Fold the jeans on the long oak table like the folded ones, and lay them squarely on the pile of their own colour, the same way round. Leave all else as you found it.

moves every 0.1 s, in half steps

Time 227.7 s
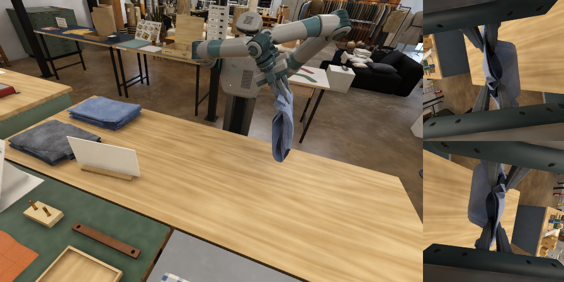C538 R588595446560579488574439472013e496565518 L597594470552579468426561529019e643525509

L508478501498500496500e498498504
R502488502498500498500 Le494500499
hold
hold
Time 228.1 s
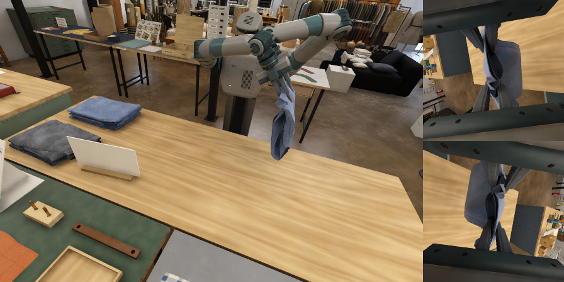C538 R589592445561578487574438472013e497565518 L598592469553579468426561529019e644524510

hold
hold
hold
hold
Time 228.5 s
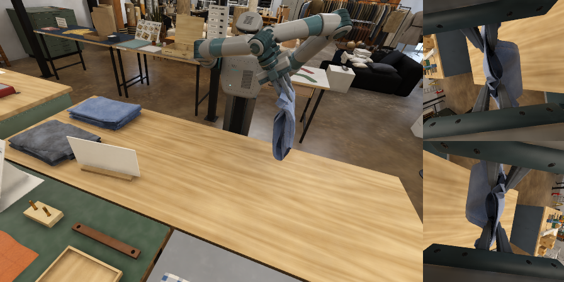C538 R589592445561578487573438472013e497565518 L598592469553579468426561529019e644524510

R495496506 L495494506
hold
R495496506
hold
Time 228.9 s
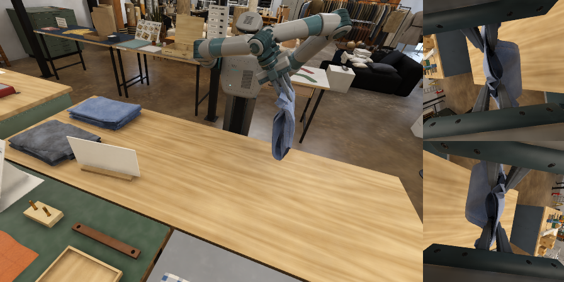C538 R589592445561578487573438472013e497565518 L598592469553579468426561529019e644524510

hold
hold
hold
hold
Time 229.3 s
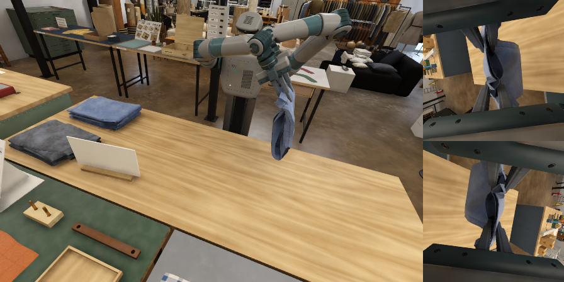C538 R589592446561578487573438472013e497565518 L598592469553579468426561529019e644524510

hold
hold
hold
hold
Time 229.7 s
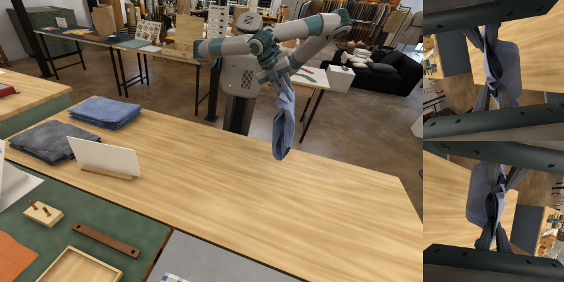C538 R589592446561578487573438472013e497565518 L598592469553579468426561529019e644524510

hold
hold
hold
hold
